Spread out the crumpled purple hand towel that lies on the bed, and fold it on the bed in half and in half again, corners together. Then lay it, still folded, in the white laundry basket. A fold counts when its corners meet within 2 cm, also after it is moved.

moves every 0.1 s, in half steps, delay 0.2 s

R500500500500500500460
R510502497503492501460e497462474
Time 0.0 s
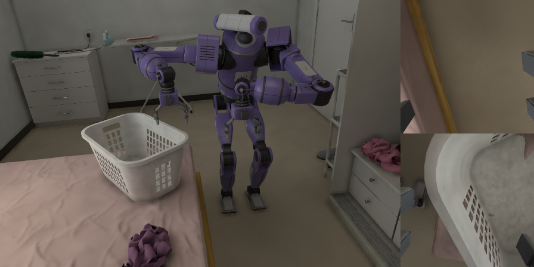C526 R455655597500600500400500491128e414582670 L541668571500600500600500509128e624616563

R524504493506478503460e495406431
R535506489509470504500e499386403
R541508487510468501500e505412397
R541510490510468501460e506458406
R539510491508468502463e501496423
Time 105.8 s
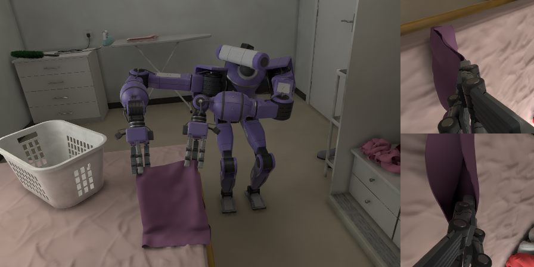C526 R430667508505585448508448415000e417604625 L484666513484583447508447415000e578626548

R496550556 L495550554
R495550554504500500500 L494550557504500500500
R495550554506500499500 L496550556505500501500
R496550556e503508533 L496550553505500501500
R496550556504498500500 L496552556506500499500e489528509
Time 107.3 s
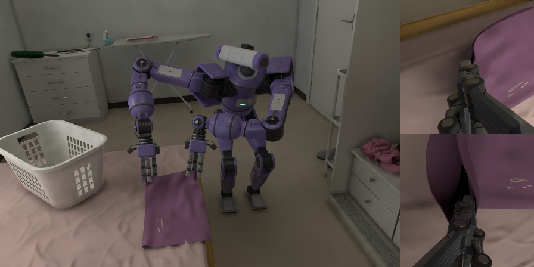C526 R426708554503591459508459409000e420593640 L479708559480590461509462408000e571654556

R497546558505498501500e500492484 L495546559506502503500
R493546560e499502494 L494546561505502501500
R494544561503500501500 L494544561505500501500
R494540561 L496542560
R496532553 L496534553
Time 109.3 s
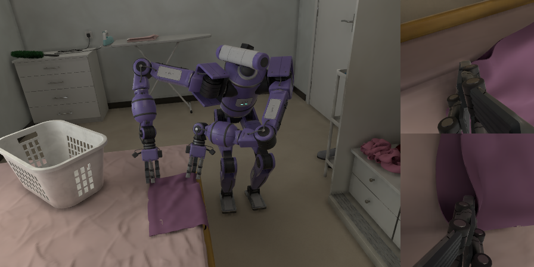C526 R424727579503593463509463408000e420596644 L477726584477592468509469405000e566668566

R505450414e504466440 L501448411496498498500e517452465
R503450415497500499500 L502448416495498499500e515456470
R502450416496500500500 L501448418493500500500e514458473
R502448416496500500500 L503448417493500500500
R501442418496500500500 L502444420494500497500
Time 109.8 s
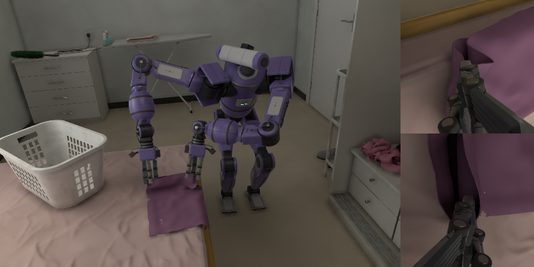C526 R424715561504592461508461408000e421588631 L477715565478591464509465407000e570656558

R501438423495500499500 L503440422492500498500
R502436425493500500500 L502436425492498498500
R502436427493500500500 L503436426492498498500
R501436426493500500500 L503434429492500498500e506448483
R502436427493500500500 L504434428492500498500e507448484
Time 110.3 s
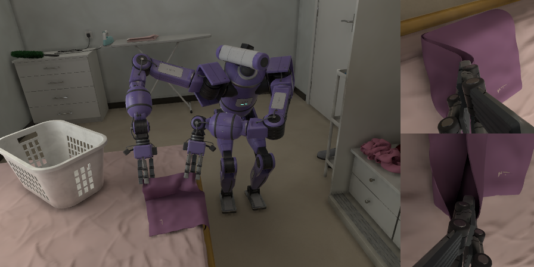C526 R425699539504590457508457410000e421588629 L478699543480589458509459409000e573645552

R503434426493500500500 L503434426493498500500e505452488
R503434426 L502436427493498500500
R502436427495500499500 L502434427492500498500
R502436427493500500500 L503434426492500498500
R502434427491500501500 L504434428492500498500
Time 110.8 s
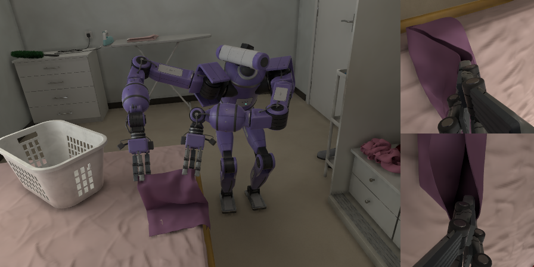C526 R426681519504588453508452412000e420591624 L479681524482586452509453412000e574632549

R504436431 L504436431492500498500
R504438435496500500500 L502436436493500500500
R502440441494500501500 L501438442493500500500
R500442449496500500500 L502440448
R501442453496500500500 L502442455e490460503
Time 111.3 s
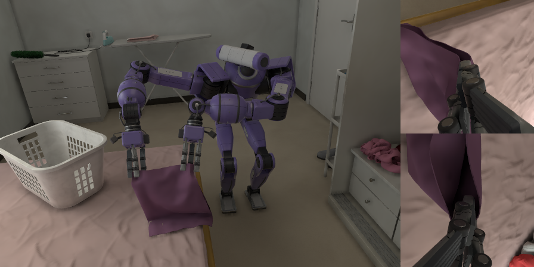C526 R427663500505585448508448415000e420594614 L480663505484583447508447415000e573621549

R502442455 L503444457496498500500e490460503
R503444457497500499500 L503442457
R503446457497500499500 L502444460497500499500
R502446460496500500500 L502446460
R501462474 L503464473
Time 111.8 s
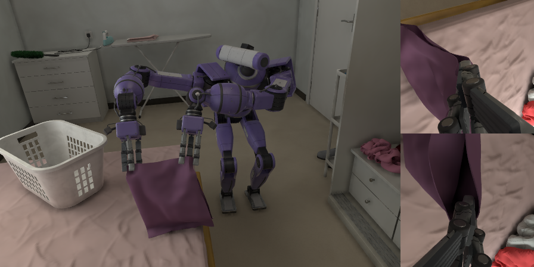C526 R427648488505584446507445417000e421598604 L480647492484582444508445417000e569611550

L501484490498500501500
R500514512500500500500 L496512514
R497530530 L497530530
R496524525 L498526524
hold
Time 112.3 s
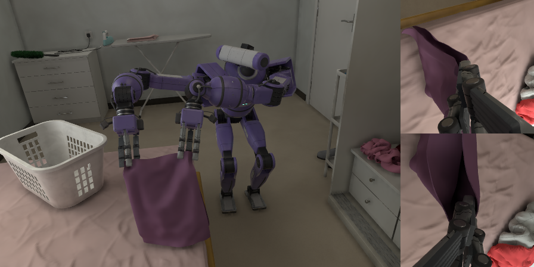C526 R427644485505583445507445417000e421597604 L480643490484581444508444417000e569611550

hold
L500500500
R500498500
hold
hold
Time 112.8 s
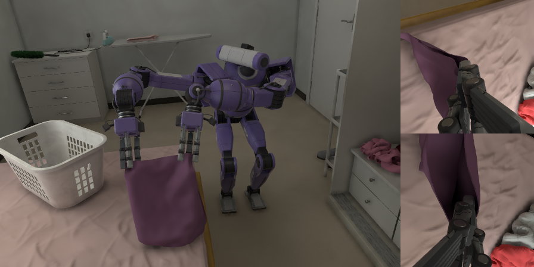C526 R427646487505583445507444417000e421597606 L480645492484581444508444417000e569612550

hold
hold
hold
R499522522503500501500 L499524522502500499500
R497546543 L496546544503500501500
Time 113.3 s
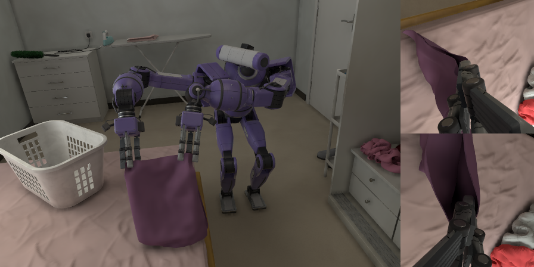C526 R427645487505583445507444417000e421597606 L480645492484581444508444417000e569612550

R495554554e492492546 L495556554503500501500e513528495
R495554554502500499500 L495554551
R496552553 L495554551502500499500
R496556553504500500500 L496556553504500500500
R496552553504500500500 L495552554504500500500
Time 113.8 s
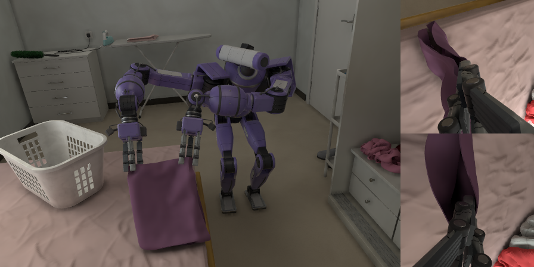C526 R426658499505584446507446416000e420594617 L479658504484582445508445417000e572619549

R496552556505498501500 L495552554504500500500
R497550558505498501500 L497552555504500500500
R497550555504500500500 L496550553504500500500
R497550555504500500500 L496550553504502500500e498526504
R497550558504500500500 L496550553504502500500e496524505
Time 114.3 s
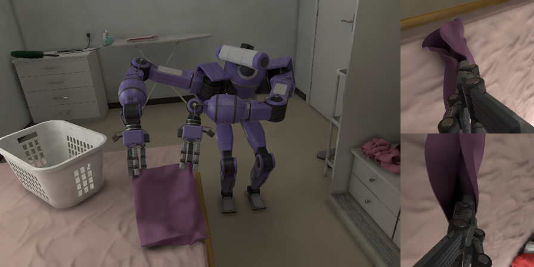C526 R425672514504586449508449415000e420591626 L478672518484584448509448415000e572629550

R497550558504500500500 L497550555504500500500e494528506
R496550556504500500500 L497550555504500500500
R496550556507500500500 L496550553507500500500
R497550558 L496550553507500500500
R498550557504500500500e502498515 L497550555508500502500
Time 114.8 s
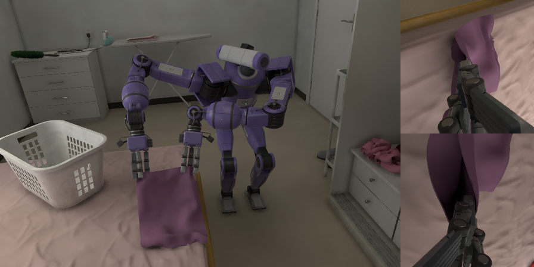C526 R424686529504588452508452413000e421588632 L477686533483586451508452413000e571637551

R498550557504498500500e501500513 L497550555508502502500
R498548557507498500500e502496508 L499550554508502502500
R498548557507500500500e502494503 L497550555506502503500
R498550557505500501500e501496502 L497548555506502503500
R499550558505500501500 L497550558508500502500
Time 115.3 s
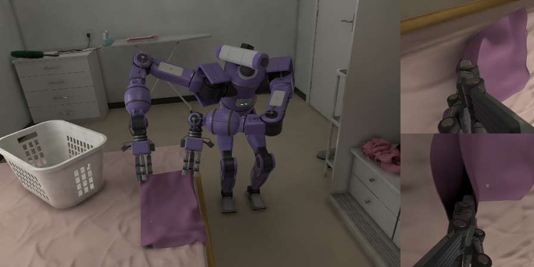C526 R423699545504590457508457410000e422587634 L476699548481588457508458410000e570647554

R499548558504500500500 L497548555508500502500
R499548558504500500500 L499548554508502502500
R499548561504500500500 L498546557508502502500e497530515
R499546561504500500500 L498546557506500503500e494530517
R498544559504500500500 L498544557506500503500e494532517
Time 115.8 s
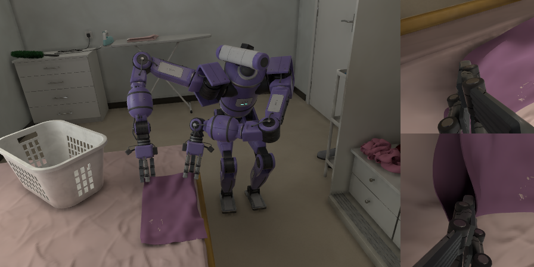C526 R423713561504592460508460409000e422586633 L476713563479591464508465407000e568657559

R498544559505500501500 L499546558508502502500e493534520
R499542561 L499542558e488530523
R500536560 L501536557
R502522538 L501522537500500500500
hold
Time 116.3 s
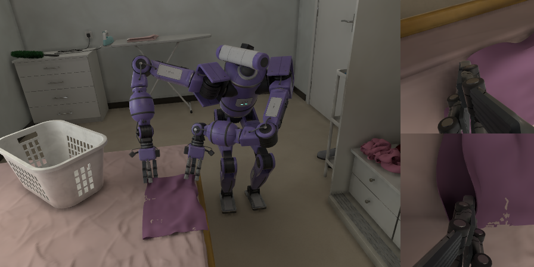C526 R422725577503593463508463408000e420594642 L475725579477592468509469405000e566665564

hold
hold
hold
R500500500
R500502500 L500500500
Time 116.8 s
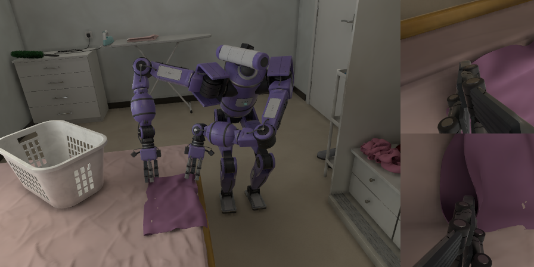C526 R422726581503593463508463407000e420595643 L475726582477592468509469405000e565666565

hold
hold
hold
R503480466497500499500 L504480467497500499500
R506458427 L507458436496500498500
R510450411497500499500 L509450421496500498500
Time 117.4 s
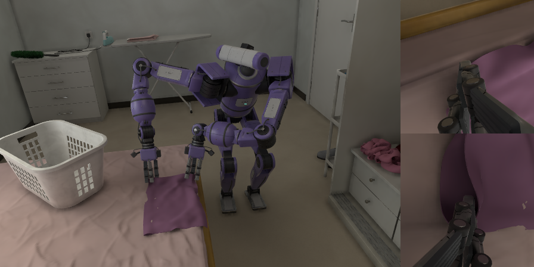C526 R422725578503593462508462408000e420594642 L475725580477592467509468406000e566665564

R511452412e504478459 L507450422495498499500e517458469
R508450414496500500500 L506448423493498500500e515456470
R507446413 L507446422493500500500e517458474
R506442415496500500500 L508444423494500497500e516458477
R506440420495500499500 L507440424494500497500e513454479
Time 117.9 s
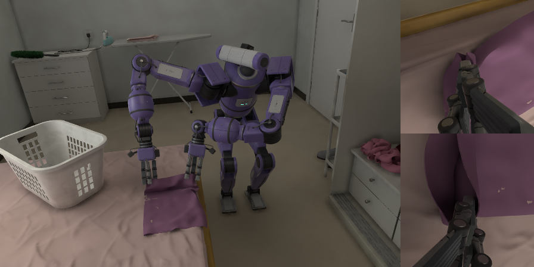C526 R425711554503592460508460409000e421589631 L478711558478590462509463407000e571654556

R507438424493500500500 L508438426492500498500e512454481
R507434424493500500500 L508434426492498498500e515454482
R508432426493500500500 L508432426492498498500e509454483
R505434425493500500500 L506434427492500498500e510454485
R505434425493498500500 L506434427492500498500e509454488
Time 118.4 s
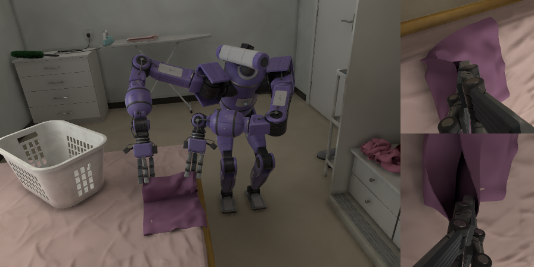C526 R427694533504589456508455411000e420590630 L480693538481588456509457410000e575641551

R507434424493500500500 L507432424492498498500e508456490
R506434427493500500500 L508432426492498498500e507456491
R506434427494500501500 L508432426492500498500e505454493
R506432427494500501500 L508432426492500498500e501456495
R507432429493500500500 L507432429493500500500e502458496
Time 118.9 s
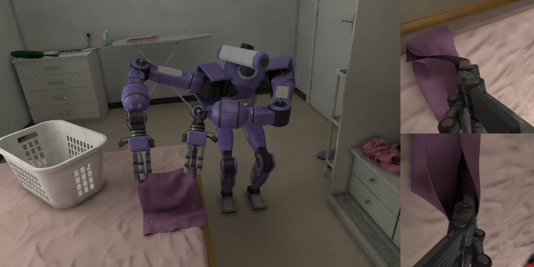C526 R429675513504587450508450414000e420593623 L482675517483585450508451413000e576629548

R506432434 L505434437493500500500e499458498
R505432441496500500500 L505432441493500500500
R505432449496500500500 L505432449
R503432454496500500500 L505430453496498500500
R504432456 L503430457
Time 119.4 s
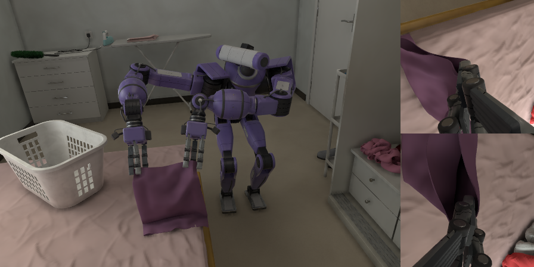C526 R430657496505585447508447416000e420596612 L483656500484583446508446416000e576618548

R504432456497500499500 L504430459497500499500
R504432456496500500500 L505430458
R504436459 L505436460496500500500
R502460476 L502460476
hold
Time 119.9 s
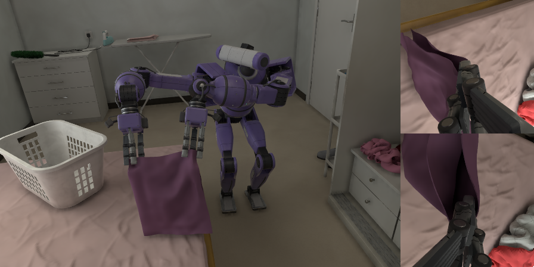C526 R431638484505583445508444417000e422598601 L485638489484581444508445417000e572607550

R499500498
hold
hold
hold
hold
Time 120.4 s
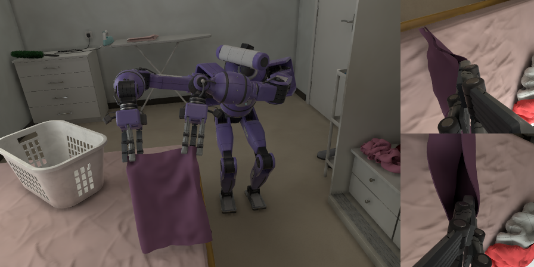C526 R431636483505583445508444417000e422598600 L485636488484581443508444418000e572607550

hold
hold
hold
hold
hold
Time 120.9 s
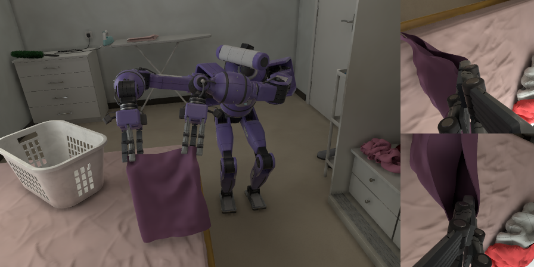C526 R431636483505583445508444417000e422598600 L485636488484581443508444418000e572607550

hold
hold
hold
hold
hold
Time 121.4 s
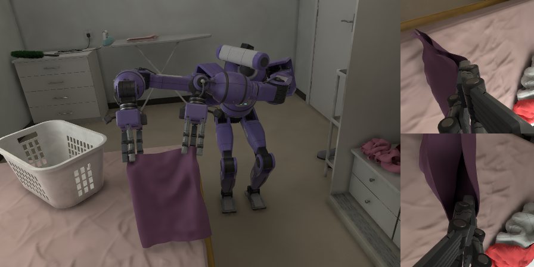C526 R431636483505583445508444417000e422598600 L485636488484581443508444418000e572607550

hold
hold
hold
hold
hold
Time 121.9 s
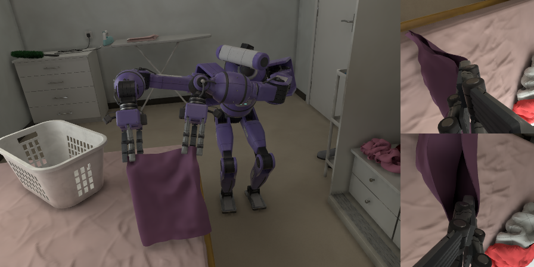C526 R431636483505583445508444417000e422598600 L485636488484581443508444418000e572607550

hold
hold
hold
hold
hold
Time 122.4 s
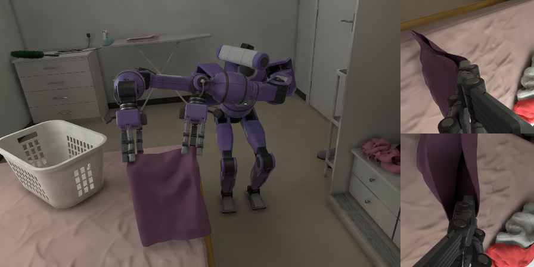C526 R431636483505583445508444417000e422598600 L485636488484581443508444418000e572607550

hold
hold
hold
hold
hold
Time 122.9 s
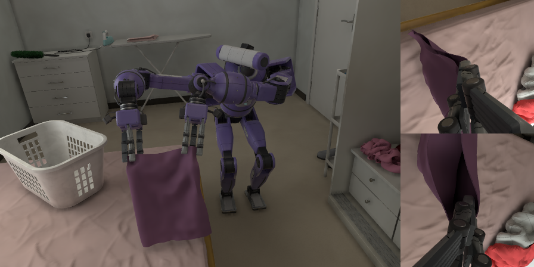C526 R431636483505583445508444417000e422598600 L485636488484581443508444418000e572607550

hold
hold
hold
R498524520 L496524521502500499500
R495550542 L494550541e515522494
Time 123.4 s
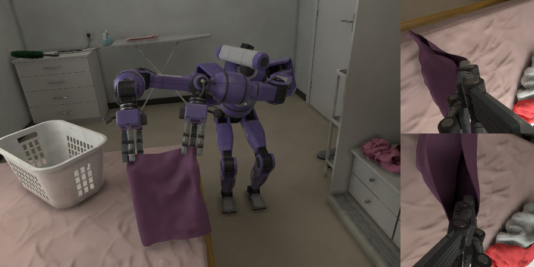C526 R431636483505583445508444417000e422598600 L485636488484581443508444418000e572607550

R493560551502500499500 L493562548502500499500
R494558550 L495558547503500501500
R493560548503500501500 L493560548
R494560550504500500500 L493560548503500501500
R493558548 L492560549504500500500
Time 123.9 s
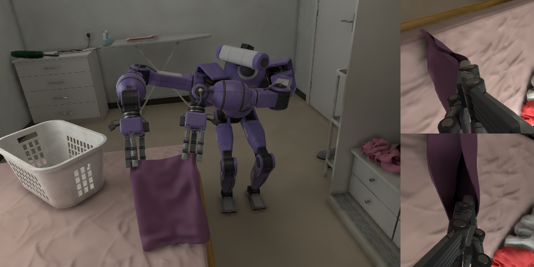C526 R430652495505584445508445417000e420595613 L483651500484582444508445417000e575615548

R492558549503500501500e496496537 L492558549
R491556552503500501500 L491556552504502500500
R489554553504500500500 L489556553
R486554555 L486554552504500500500e489526504
R486552555504498500500 L483552554504500500500
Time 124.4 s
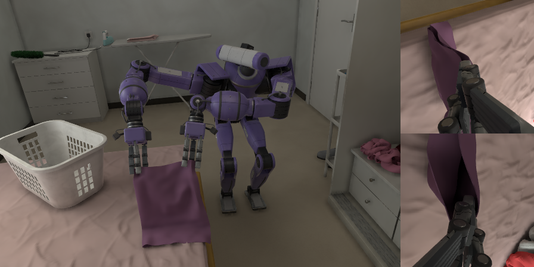C526 R427667509504585448507447415000e420593623 L481667514484583447508447415000e575624548

R484550556504500500500 L484550556504500500500
R484550556505500501500 L484550556504500500500
R486552555507500500500 L486550555504500500500
R484550556 L486552555507500500500
R487550556504500500500 L487550554
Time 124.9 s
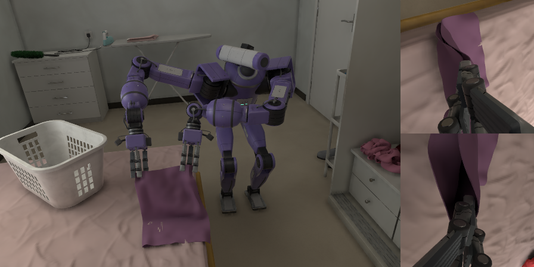C526 R423681524504587451508451413000e420590630 L476681529484585450508451413000e570632551

R488550555505500501500 L488552555505500501500e485528511
R493550555507498500500 L491552556505502501500
R494550557 L495550554508502502500
R495550559504500500500 L496550553508502502500
R498550559505500501500e501498509 L496550553508500502500
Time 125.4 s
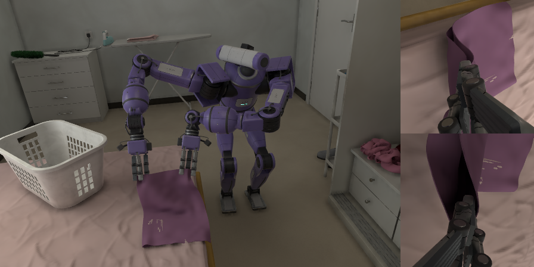C526 R420695539504589455508455411000e421589634 L473695544482587455508456411000e567641554

R498550559507500500500e500500507 L496550556508500502500
R498548559507500500500e500500504 L497548555506502503500
R499548558 L500550556506502503500
R501548557504500500500 L500548556509502504500
R501548562504500500500 L500546556508500502500
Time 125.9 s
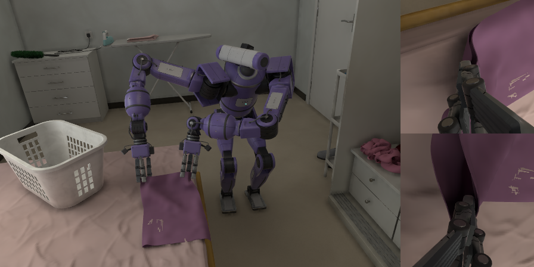C526 R420709555504591459508459409000e421588636 L473709559479590461509462408000e566651557

R501546562505500501500 L503546556508500502500
R503544561e499500487 L504546558506502503500e497530515
R504544562503500501500 L505544555505502501500
R505542564 L505542560
R505536560502500499500 L504536558503500501500
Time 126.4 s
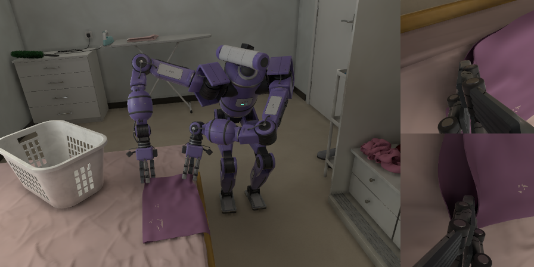C526 R420722572503593462508462408000e421590635 L473721574477592467509468406000e565661562

R506522538 L502522536
L502508511
hold
hold
hold
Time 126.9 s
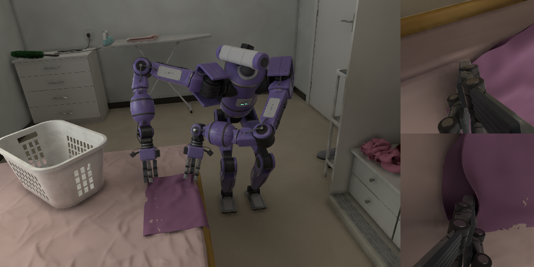C526 R421726581503593463508463408000e420594643 L474726582477592468509469405000e564665565

R499482482511500503500e503474461 L503482485510500501500
R501464467523500503500e507456436 L505464469519500501500
R510456457532500502500e508462438 L509454460524500502500
R509450453534500503500 L508448458527500503500
R509446448536500502500 L508444451530500503500
